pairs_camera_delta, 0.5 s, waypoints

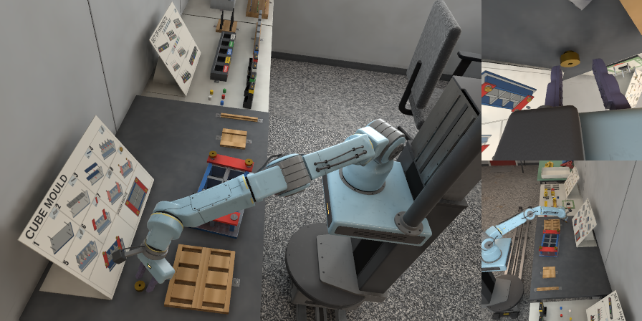R -267 308 915, -44 82 35, 69 56 -45, 38. Base. Camera 928, 10 -69 -71

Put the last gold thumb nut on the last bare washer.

position x=-11 y=+18 z=+9 rotation rx=+0.1 ry=+0.4 rz=+0.3 grip=-8
